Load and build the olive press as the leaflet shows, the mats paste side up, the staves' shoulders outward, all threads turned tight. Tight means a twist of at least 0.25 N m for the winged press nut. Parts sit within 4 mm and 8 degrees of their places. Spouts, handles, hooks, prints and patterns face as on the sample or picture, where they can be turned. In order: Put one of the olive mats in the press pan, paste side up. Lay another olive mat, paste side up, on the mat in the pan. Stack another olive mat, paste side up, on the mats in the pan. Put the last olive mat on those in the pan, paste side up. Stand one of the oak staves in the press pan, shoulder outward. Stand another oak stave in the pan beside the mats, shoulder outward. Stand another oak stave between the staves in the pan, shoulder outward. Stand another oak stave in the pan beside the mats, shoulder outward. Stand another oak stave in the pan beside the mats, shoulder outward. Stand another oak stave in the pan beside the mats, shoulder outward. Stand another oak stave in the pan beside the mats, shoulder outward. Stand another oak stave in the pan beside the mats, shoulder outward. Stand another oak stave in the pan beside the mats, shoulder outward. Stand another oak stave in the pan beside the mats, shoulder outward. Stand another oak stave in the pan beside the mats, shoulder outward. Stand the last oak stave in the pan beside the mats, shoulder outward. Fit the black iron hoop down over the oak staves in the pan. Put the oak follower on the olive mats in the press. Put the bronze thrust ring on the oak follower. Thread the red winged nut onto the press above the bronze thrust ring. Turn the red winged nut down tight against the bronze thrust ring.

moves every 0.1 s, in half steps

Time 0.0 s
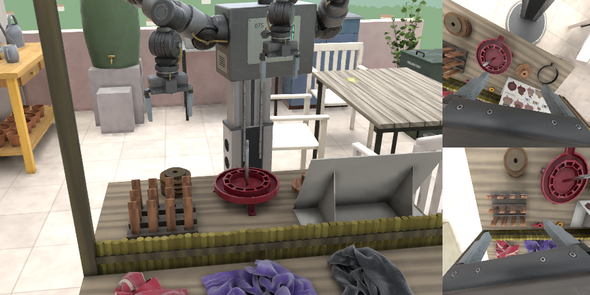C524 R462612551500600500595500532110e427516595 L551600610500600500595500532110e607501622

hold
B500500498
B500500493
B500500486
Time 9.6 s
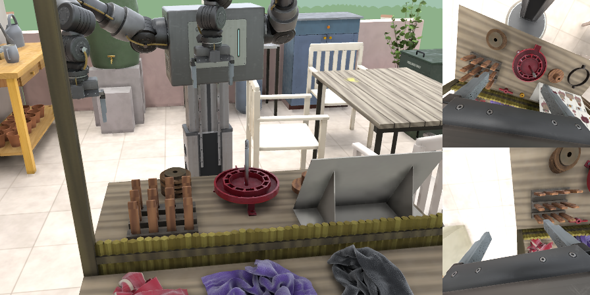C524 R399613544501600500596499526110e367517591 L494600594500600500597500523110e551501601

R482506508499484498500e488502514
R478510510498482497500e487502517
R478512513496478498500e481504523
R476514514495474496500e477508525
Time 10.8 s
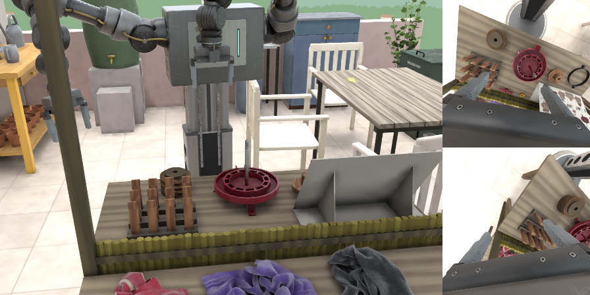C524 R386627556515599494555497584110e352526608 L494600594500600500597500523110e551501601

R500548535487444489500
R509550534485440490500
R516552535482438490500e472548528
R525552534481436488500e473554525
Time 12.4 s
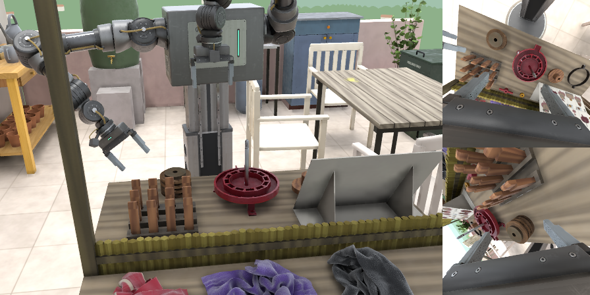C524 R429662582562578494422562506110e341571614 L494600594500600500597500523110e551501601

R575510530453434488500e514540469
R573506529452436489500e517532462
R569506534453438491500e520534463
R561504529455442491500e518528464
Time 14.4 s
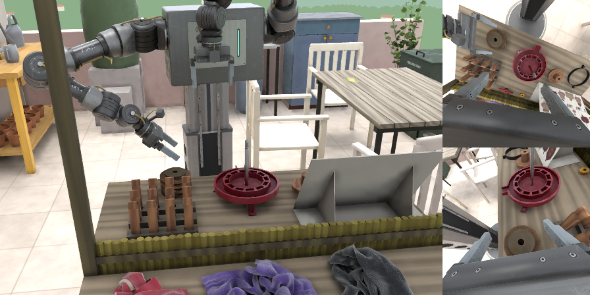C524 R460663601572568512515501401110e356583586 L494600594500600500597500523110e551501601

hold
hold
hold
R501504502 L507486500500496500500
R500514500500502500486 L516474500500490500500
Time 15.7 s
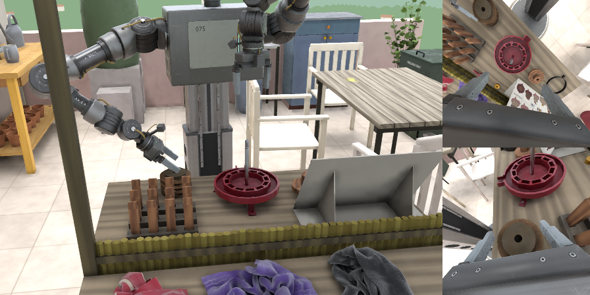C524 R460676601572568511515500401096e359592587 L529606592499600500582501558110e583505601

L596562497502470499460
L597564496499470498460
L595564495499468498460
L594566498500468500471
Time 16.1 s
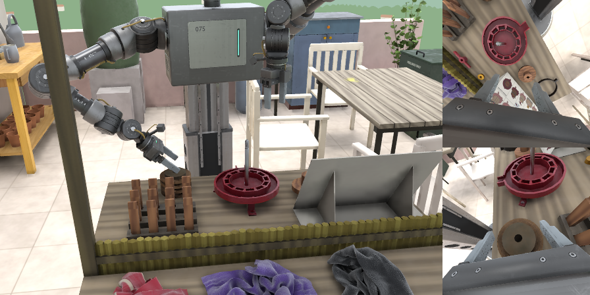C524 R460676601572568511515500401096e359592587 L548619591500600500567500574063e600516601

L591566498500468500500e578558515
L590566499499470498500e574556519
L591568498499470498500
L591568498500468500500e586582533
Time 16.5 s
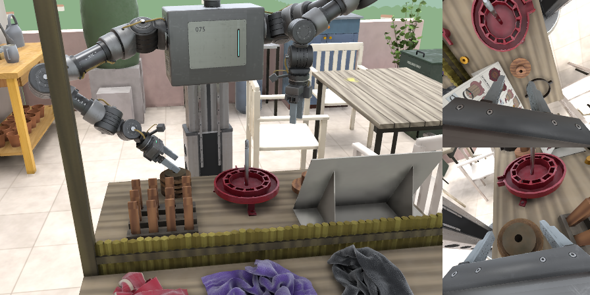C524 R460676601572568511515500401096e359592587 L567633590500600500549500587048e616529604

L592568499500468500500e590596542
L592568499499468498500e581594547
L592568499499468498500e568582553
L591568498499468498500e566578561
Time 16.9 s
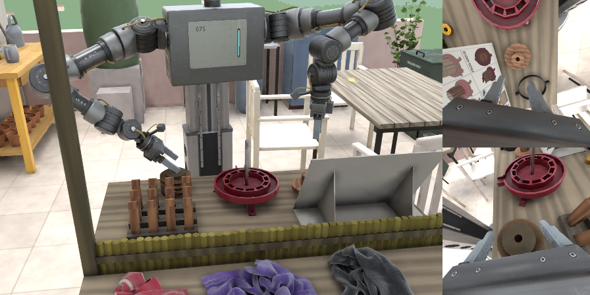C524 R460676601572568511515500401096e359592587 L585647590500600500528500596048e632547614

L590568499499468498500
L592568499499470498500
L592566499500470500500
L592566499498468501500
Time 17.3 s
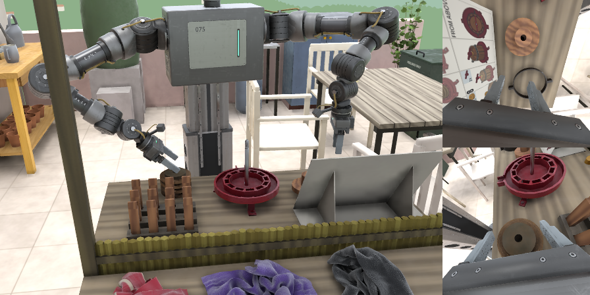C524 R460676601572568511515500401096e359592587 L604660590500600501507499600048e642559625

Re502500499 L592566499497468499500e527554549
R500500500 L592568499499468498500
L588572500500468500500
L584576497500468500500
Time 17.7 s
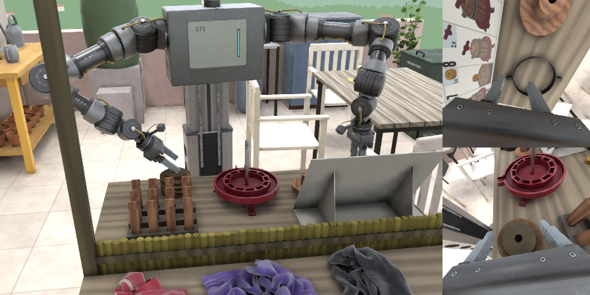C524 R460676601572568511515500401096e359592587 L622674589500600501484499599048e646569633

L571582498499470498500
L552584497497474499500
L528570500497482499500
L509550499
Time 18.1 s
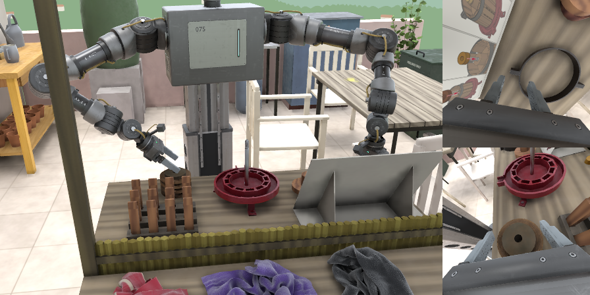C524 R460676601572568511515500401096e359592587 L634689589500600500468500595048e645578633

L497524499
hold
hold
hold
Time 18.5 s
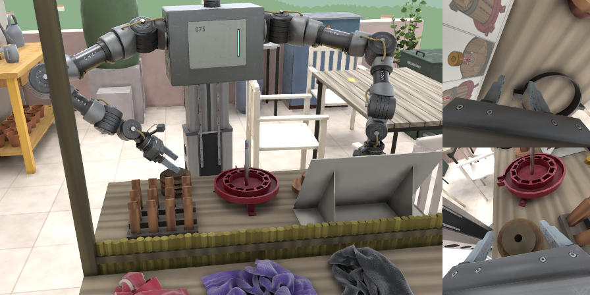C524 R460676601572568511515500401096e359592587 L634694589500600500466500594048e644580632

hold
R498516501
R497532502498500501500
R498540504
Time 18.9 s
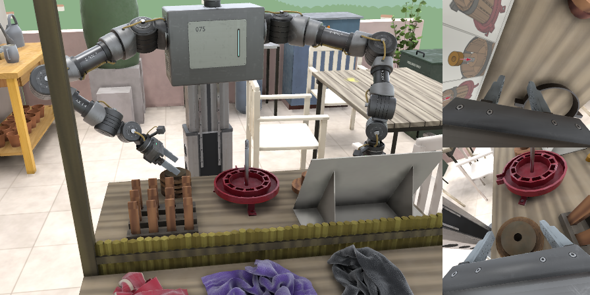C524 R460679601572568511515500401096e359593587 L634694589500600499466501594048e644580632

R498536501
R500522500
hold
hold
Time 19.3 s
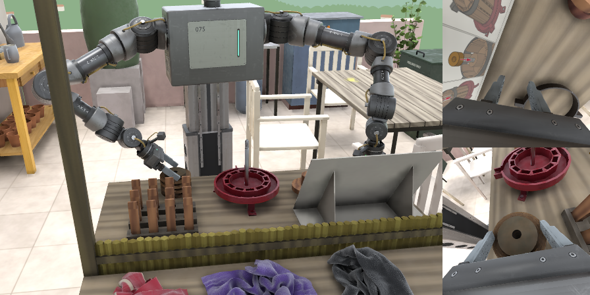C524 R459684602572569511515500401096e361596586 L634694589500600499466501594048e644580632

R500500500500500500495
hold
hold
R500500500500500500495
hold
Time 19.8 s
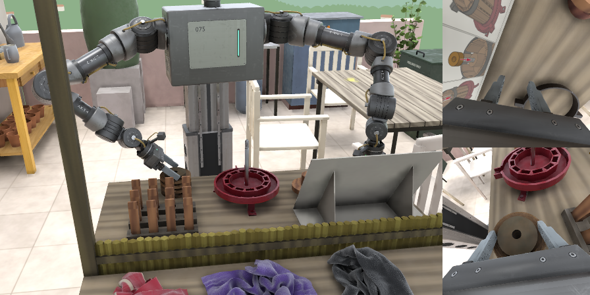C524 R459684602572569511515500401086e361596586 L634694589500600499466501594048e644580632

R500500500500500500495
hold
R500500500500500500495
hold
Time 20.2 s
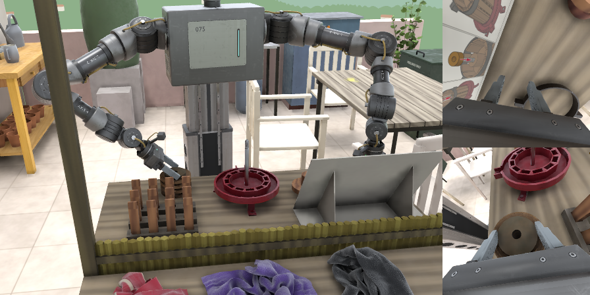C524 R459684602572569511515500401076e361597586 L634694589500600499466501594048e644580632

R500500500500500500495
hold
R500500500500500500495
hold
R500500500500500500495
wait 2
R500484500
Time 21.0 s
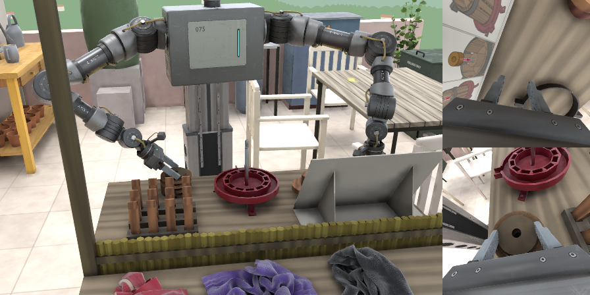C524 R459684602572569511515500401073e361597586 L634694589500600499466501594048e644580632

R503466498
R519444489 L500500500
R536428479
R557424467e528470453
